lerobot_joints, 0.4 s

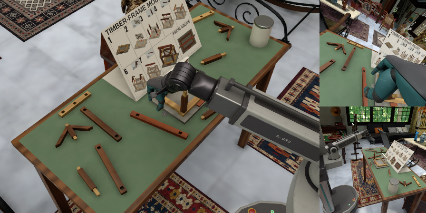R joints -6 106 64 -17 -75 41, 675 31 227, 2 13 -99, 83 -55 -5, 21, tips 15 19 122, 15 75 123, 6 36 87, -8 32 78, -18 32 71. Torso joints 697. Base. Camera 311 738 1188, 27 -57 -78, -90 -44 0
{"j1.pos": -5.8, "j2.pos": 105.8, "j3.pos": 63.5, "j4.pos": -16.7, "j5.pos": -75.3, "j6.pos": 41.4, "grip.pos": 23, "thumb_x.pos": 15.4, "thumb_y.pos": 19.3, "thumb_z.pos": 121.8, "index_x.pos": 15.1, "index_y.pos": 75.1, "index_z.pos": 123.3, "middle_x.pos": 6.1, "middle_y.pos": 36.0, "middle_z.pos": 86.9, "ring_x.pos": -8.4, "ring_y.pos": 31.7, "ring_z.pos": 78.3, "little_x.pos": -18.5, "little_y.pos": 32.2, "little_z.pos": 70.6, "t1.pos": 697.1, "forward.pos": 0.0, "left.pos": 0.0, "turn_left.pos": 0.0}

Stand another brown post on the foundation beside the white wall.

{"j1.pos": -9.6, "j2.pos": 104.9, "j3.pos": 79.8, "j4.pos": -11.7, "j5.pos": -71.0, "j6.pos": 27.0, "grip.pos": 22, "thumb_x.pos": 15.4, "thumb_y.pos": 19.3, "thumb_z.pos": 121.8, "index_x.pos": 15.0, "index_y.pos": 75.0, "index_z.pos": 123.3, "middle_x.pos": 6.1, "middle_y.pos": 35.8, "middle_z.pos": 86.6, "ring_x.pos": -8.4, "ring_y.pos": 31.6, "ring_z.pos": 78.1, "little_x.pos": -17.7, "little_y.pos": 32.7, "little_z.pos": 70.3, "t1.pos": 697.1, "forward.pos": 0.0, "left.pos": 0.0, "turn_left.pos": 0.0}
